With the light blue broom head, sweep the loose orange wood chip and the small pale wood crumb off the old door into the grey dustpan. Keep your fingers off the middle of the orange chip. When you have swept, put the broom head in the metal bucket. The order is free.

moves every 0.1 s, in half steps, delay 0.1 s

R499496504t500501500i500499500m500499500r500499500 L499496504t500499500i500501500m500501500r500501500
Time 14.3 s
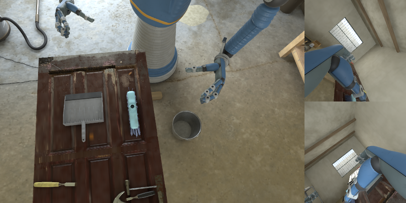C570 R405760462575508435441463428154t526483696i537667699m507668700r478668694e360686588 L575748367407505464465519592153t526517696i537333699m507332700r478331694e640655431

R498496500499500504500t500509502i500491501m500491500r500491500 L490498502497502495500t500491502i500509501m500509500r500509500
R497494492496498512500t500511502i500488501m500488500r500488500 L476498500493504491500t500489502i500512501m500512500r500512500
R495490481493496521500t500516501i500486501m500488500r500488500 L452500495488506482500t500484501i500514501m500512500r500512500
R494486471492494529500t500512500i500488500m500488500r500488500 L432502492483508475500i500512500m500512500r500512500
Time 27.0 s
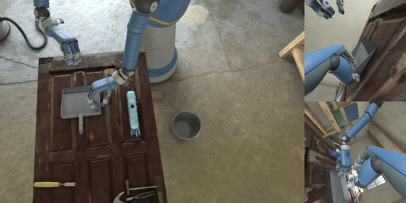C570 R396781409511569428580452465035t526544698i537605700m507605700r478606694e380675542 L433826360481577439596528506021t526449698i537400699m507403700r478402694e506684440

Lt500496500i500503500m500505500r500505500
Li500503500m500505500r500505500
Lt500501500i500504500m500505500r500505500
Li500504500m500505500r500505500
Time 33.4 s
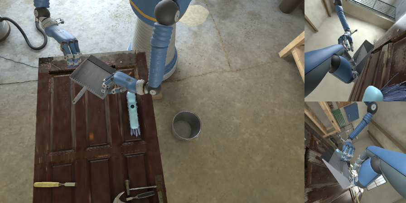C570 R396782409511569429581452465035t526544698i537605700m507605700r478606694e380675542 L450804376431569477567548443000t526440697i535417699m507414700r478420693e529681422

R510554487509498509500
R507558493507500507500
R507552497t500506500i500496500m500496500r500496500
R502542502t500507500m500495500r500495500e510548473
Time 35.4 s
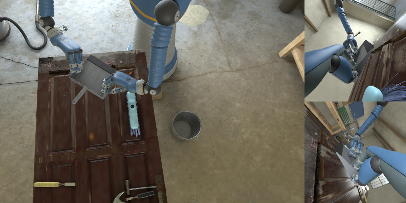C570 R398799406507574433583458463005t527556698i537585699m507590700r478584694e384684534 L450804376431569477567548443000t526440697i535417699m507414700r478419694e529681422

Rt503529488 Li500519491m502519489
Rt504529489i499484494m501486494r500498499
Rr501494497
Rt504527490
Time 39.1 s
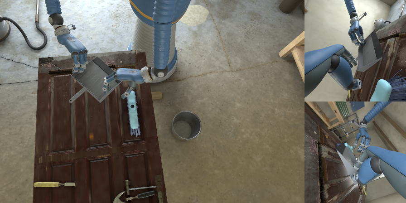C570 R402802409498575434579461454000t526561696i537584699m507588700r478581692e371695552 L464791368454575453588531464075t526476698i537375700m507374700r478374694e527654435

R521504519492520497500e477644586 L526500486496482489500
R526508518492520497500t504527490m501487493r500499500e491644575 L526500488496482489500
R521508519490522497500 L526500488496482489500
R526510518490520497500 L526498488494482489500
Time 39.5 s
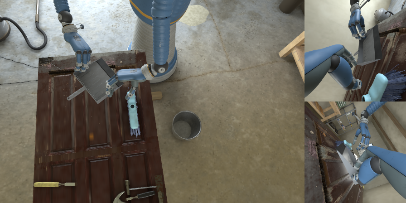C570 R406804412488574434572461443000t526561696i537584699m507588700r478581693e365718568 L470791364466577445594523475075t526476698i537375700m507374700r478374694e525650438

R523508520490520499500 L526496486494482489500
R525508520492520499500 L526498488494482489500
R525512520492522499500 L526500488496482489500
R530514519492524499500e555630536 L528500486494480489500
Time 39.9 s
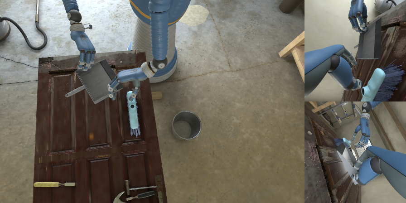C570 R409806415479572434564459435000t526561696i537584699m507588700r478581693e368741579 L475791361478577440598516485075t526476698i537375700m507374700r478374694e521648443

R533516521492526501500e564628532 L533500481492476487500
R537516522492530501500e573624527 L535502481492474487500
R541520526492536501500e584626521 L537500479490472484500e468506526
R547522527490540501500e593620512 L538500477490472484500e479504519
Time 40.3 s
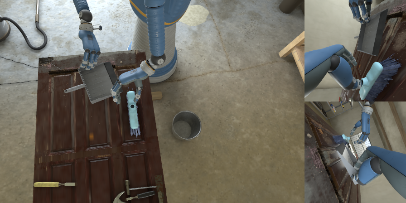C570 R414810419468571437552458426000t526561696i537584699m507588700r478581693e377763586 L481792357493575434600509499075t526476698i537375700m507374700r478374694e516647449

R549522527490540502500e591606501 L533500481492476487500e486504512
R547520525492538503500e582584490 L526500488496482489500e489508506
R539514520493532503500e561558483 L515498494497490493500e494508501
R530508515493524503500e543536482 Le496508497
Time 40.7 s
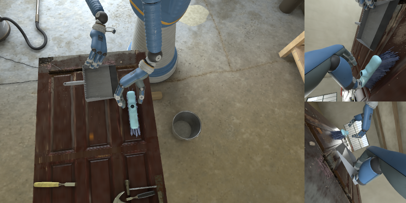C570 R420815424453568445533455417000t526561696i537584699m507588700r478581693e392781588 L488792353509572432599501513075t526476698i537375700m507374700r478374694e513646452

R519502509
hold
R504496503 L502498502
hold
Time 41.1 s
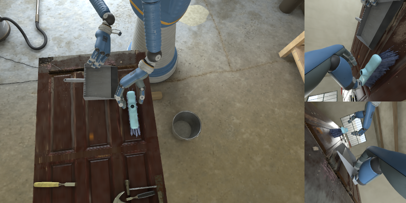C570 R423816426447567447527454415000t526561696i537584699m507588700r478581693e398786586 L488792353510572431599500514075t526476698i537375700m507374700r478374694e512646453

hold
hold
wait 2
R502496502 L502498500
Ri499483492m501486492
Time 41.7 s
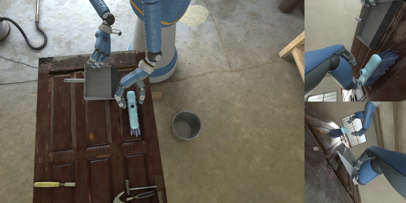C570 R423816426448567447527454415000t526561696i537584699m507588700r478581693e397785586 L488793353510572431599500514075t526476698i537375700m507374700r478374694e512646453

hold
hold
L499512504
L497528506e504528472
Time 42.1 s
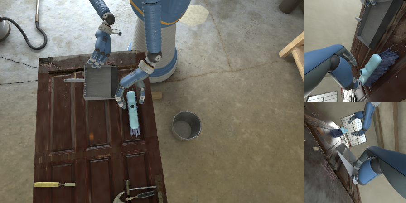C570 R423816426448567447527454415000t526561696i536584698m507588700r478581693e397785586 L488793353510572431599500514075t526476698i537375700m507374700r478374694e513647452

L497550506e510540457
R502496500 L497558504e507550454
L499560504
L499554504
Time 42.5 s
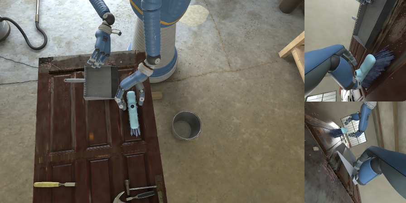C570 R423816426448567447527454415000t526561696i536584698m507588700r478581693e397785586 L488802353510572431599500515075t526476698i537375700m507374700r478374694e513651448

L501544504
L502534502500502500500
L500520502
hold
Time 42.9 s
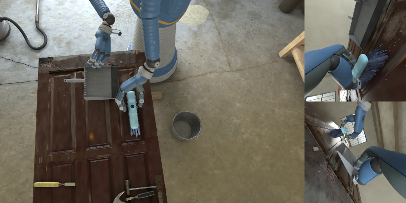C570 R423816425448567447527454415000t526561696i536584698m507588700r478581693e398785586 L488810353510572431599500514075t526476698i537375700m507374700r478374694e512659444

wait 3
L502496502
Lt500494500i500505500m500505500r500505500
hold
Lt500494500i500505500m500505500r500505500
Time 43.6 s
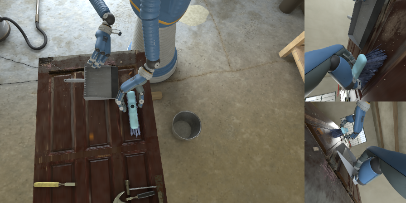C570 R423816426448567447527454415000t526561696i536584698m507588700r478581693e398785586 L488811353509572431599500513075t526476698i537375700m507374700r478374694e512661444

Lt500495500i500506500m500505500r500505500
Lt500496500i500506500m500505500r500505500
Lt500495500i500506500m500505500r500505500
Lt500495500i500506500m500505500r500505500
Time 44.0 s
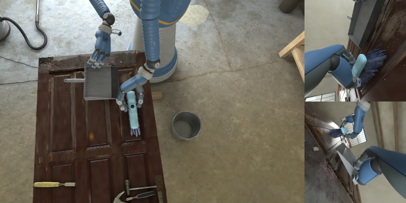C570 R423816425448567447527454415000t526561696i536584698m507588700r478581693e398785586 L488811353509572431599500513058t526468698i537384700m507383700r478382694e512660444

Lt500495500i500506500m500505500r500505500
Lt500495500i500506500m500505500r500505500
Lt500499500i500501500m500505500r500505500
Lm500505500r500505500
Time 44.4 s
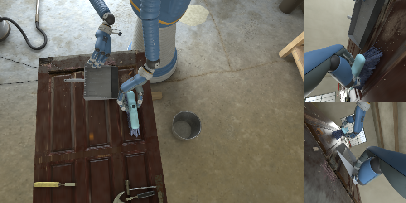C570 R423816425448567447527454415000t526561696i536584698m507588700r478581693e398785586 L488811353509572431599500513047t526463699i537390700m507389700r478388694e512660444

Lm500505500r500505500
Lt500492498i500506499m500501499r500505500
Lt502477495i500513497m500503498
Lt503466491i499519495m500507497
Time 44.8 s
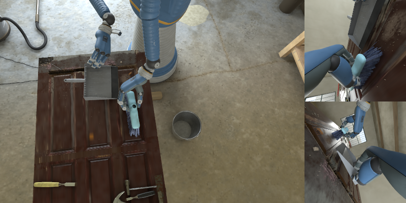C570 R423816425448567447527454415000t526561696i536584698m507588700r478581693e398785586 L488811353509572431599500513045t526463699i537391700m507393700r478394694e512660444

Lt503464490i499520495m500510497
L500486502i499521494m500511497r500501500
L501468504
L504452515
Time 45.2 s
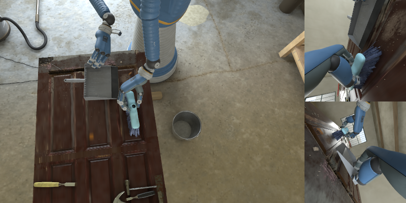C570 R423816425448567447527454415000t526561696i536584698m507588700r478581693e398785586 L488811353509572431599500513040t527458698i537392700m507391699r478396694e512660444

L509448536498500500500
L513460563e503464523
Rt504526491m501485492 L518478586e501474518
L522494598496500499500e507480507
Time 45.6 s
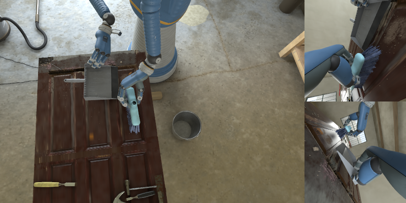C570 R423816425447567447527454415000t526561696i536584698m507588700r478581693e398785586 L489804358509572431599500513040t527458698i537392700m506391700r478397694e512653448

L525504605e506490503
R508496501 L525506605e499496506
R518500503500500502500 L525506605498498498500e507496497
R528502504500498502500 L523504604498498498500e502502498
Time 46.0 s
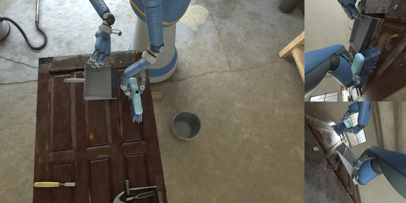C570 R423816425447567447527454415000t526561697i536584698m507587699r478581693e398786586 L493803376509570429599501513040t527458698i537392700m506391700r478397694e513649450

R534504505499496504500 L525504603498500498500e510502487
R536504505499496504500 L523504590e510506485
R536504505501496504500 L518502571500500498500e505508491
R534504505501496504500 L511502546e498508498
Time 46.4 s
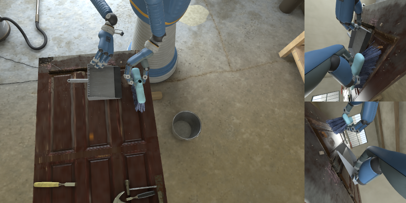C570 R428817426447566447529456415000t526561697i536584698m507587699r478581693e399787584 L496804392509569428599501514040t527458698i537392700m506391700r478397694e514648449

R530502504501496504500e498496484 L505500523500500498500
R524502504e494492485 L503500508t502467490m501512496
hold
hold
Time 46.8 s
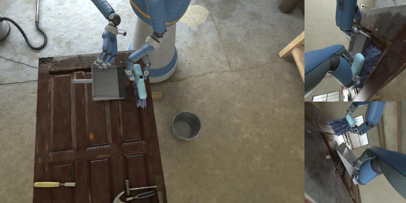C570 R434818427446565447532458415000t526561697i536584698m507587699r478581693e400787582 L498804400510568428599500514040t526458698i537392700m506391700r478397694e513649450

hold
hold
hold
hold
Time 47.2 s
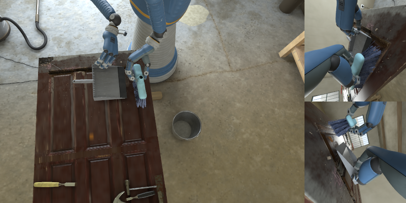C570 R434819427446566447532458415000t526561697i536584698m507587699r478581693e400786582 L498805400510568428599500514040t526458698i537392700m507391700r478397694e513649450

hold
hold
hold
hold
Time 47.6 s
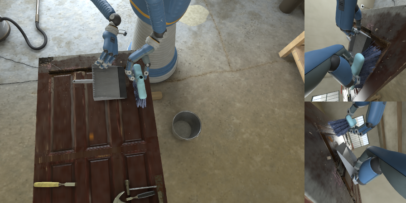C570 R434819427446566447533458415000t526561697i536584698m507587699r478581693e400786582 L498805400510569428599500514040t526458698i537392700m507391700r478397694e513649450

hold
hold
hold
R506504503497500506500 L501502504499502494500e500502498
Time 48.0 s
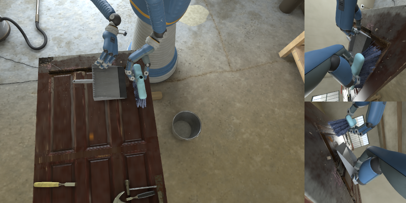C570 R434819427446566447532458415000t526561697i536584698m507587699r478581693e400786582 L498805400510569428599500514040t526458698i537392700m507391700r478397694e513649450

R508512503499500510500 L501508504498502488500e500502498
R510518503498500512500 L501514506499504480500e497500504
R508516501498500512500 L501518508500506476500e486502514
R506510501499500508500 L501516508499506478500e486502514
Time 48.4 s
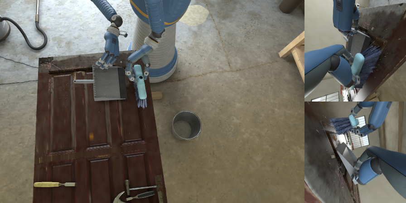C570 R435821427443563447535460415000t526561697i536584698m507587699r478581693e401788581 L498807400515567427599491512040t526458698i537392700m507391700r478397694e513649450

L501510506499504482500e491504509
R502498502m502484491 L503504505499502490500
L501498504501502496500
hold
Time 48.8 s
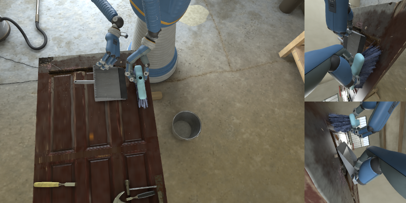C570 R435822427441561448536461415000t527561697i536584698m507587699r478581693e402788581 L499809401521565426598481510040t526458698i537392700m507391700r478397694e511649453

R502496502
hold
hold
hold
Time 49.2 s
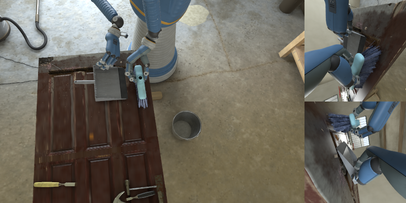C570 R435822427441562448536462415000t527561697i536584698m508587699r478581693e402788581 L499809401520565427598480509040t526458698i537392700m507391700r478397694e511648452

hold
hold
hold
L484498500e510504487
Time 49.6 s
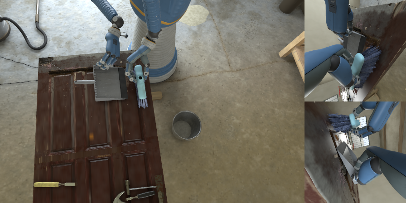C570 R435822427441562448536462415000t527561697i536584698m508587699r478581693e402788581 L499809401520565427598481509040t526458698i537392700m507391700r478397694e511648452

L468498497e517504478
L454498495e510506485
L450498495
L450500497
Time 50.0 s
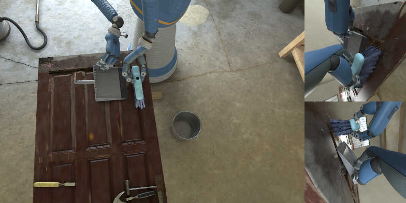C570 R435822427441562448536462415000t527561697i536584698m508587699r478581693e402788581 L493810400521565427598480510040t526458698i537392700m507391700r478397694e513649450

L452500499500498502500
L456496498500496502500e494508499
L456490498500492502500e506506489
L458484496500490502500e505500493
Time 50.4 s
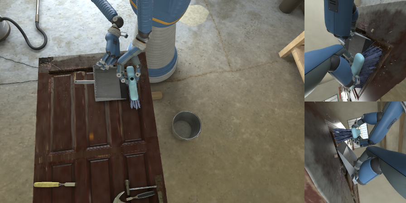C570 R435822427441562448536462415000t527561697i536584698m508587699r478581693e402788581 L485810399522565427597480511040t526458698i537392700m507391700r478397694e510649453

L458482496500488502500e505500497
L458480496500486502500e503502496
Rt504530488i499483493m500489495r500498499 L458482494500484502500e496504501
L453484493500482502500e489512504
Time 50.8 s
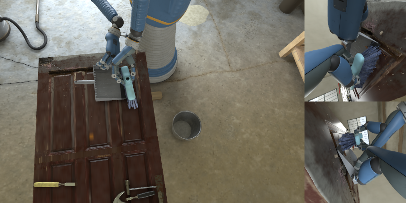C570 R435822427441562448536462415000t527561697i536584698m508587699r478581693e402788581 L477808398529565430596480521040t526458698i537392700m507391700r478397694e510648454

L448490494500480502500t503468491i499522494m501513495e486520502
L452492497500480502500e489524494
L462490498500484502500e494522489
L488482500500490502500e514510476
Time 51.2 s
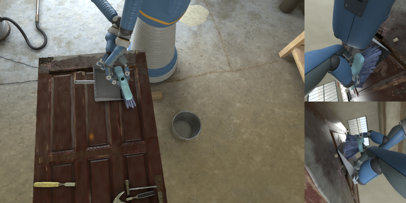C570 R435822427441561448536462415000t526561696i536584699m508588700r478581693e402788581 L469807396538565434592479533040t526458698i537393700m507391699r478397694e508650455

L516472504497498504500e528494472
L551470508497510504500e546480464
R502492500 L577476513500520502500e556474460
R496482499 L594486520500526500500e562480453
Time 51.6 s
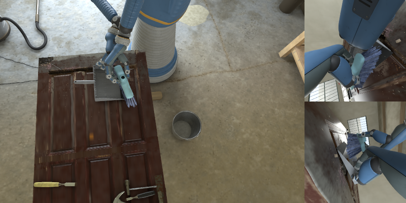C570 R435822427441562448536462415000t526562696i536584699m508588700r478581693e402788581 L470803397538565434592481535040t526458698i537392700m507391699r478397694e512648452

R488470502 L596494532500528498500e560488452
R478464513e464470501 L579500556500524498500e539498467
R472466526496500497500e448458510 L553502577500520498500
R465478543497500493500e447460533 L523504590501514496500
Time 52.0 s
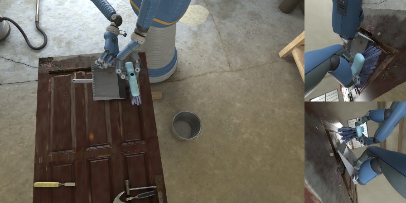C570 R433818428441561447536462415000t526561696i536584699m508588700r478581693e399786581 L486802404524565428597482516040t526458698i537393700m507391699r478397694e524644443

R463490557497500492500e458472554 L503504589499510496500
R462498565497500492500e468480568 L495504576499506496500
R464500567497500492500e473484573 L493504558
R466500564497500492500 L497502532
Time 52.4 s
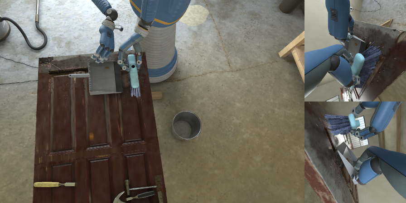C570 R427817436444563447534459415000t526561696i536584699m508588700r478581693e391780590 L487803417519565426598482510040t526458698i537393700m507391699r478397694e520645445

R469500562497502492500 L502500514500500498500
R474500553497502493500
R480498541497502495500 L504496501
R488498525e496494528
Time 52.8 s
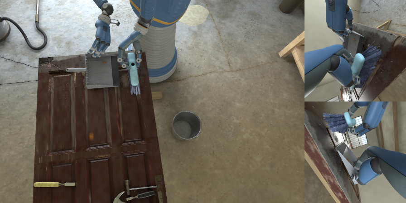C570 R421818447448566446532457416000t526561696i536584699m508588700r478581693e386776602 L486803421520565426598481510040t526458698i537393700m507391699r478397694e517646448

Re502502510
hold
hold
hold
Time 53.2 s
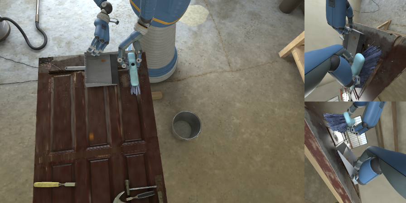C570 R419818450448566446532456416000t526561696i536584699m508588700r478581693e385775606 L486803421520565426598481510040t526458698i537393700m507391699r478397694e518646448

hold
hold
hold
R504494499
hold
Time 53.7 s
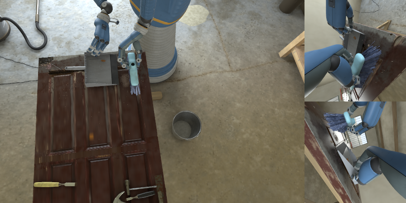C570 R419818450448566446531456416000t526561696i536584699m508588700r478581693e385775606 L486803421520565426598481509040t526458698i537393700m507391699r478397694e518646448

hold
hold
R504502499499500504500 L495506503
R505508497501500506500 L487514504
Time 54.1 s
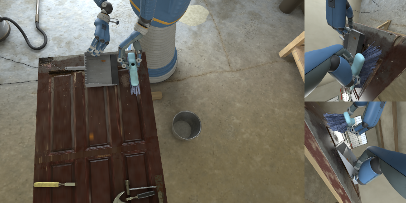C570 R419818450448566446531456416000t526561696i536584699m508588700r478581693e385775606 L486803421520565426598481510040t526458698i537393700m507391699r478397694e518646448

R507514493503500508500 L481520507
R505516493504500511500 L481520505
R507514493504500511500 L481518507
R507512495503500508500 L485516506
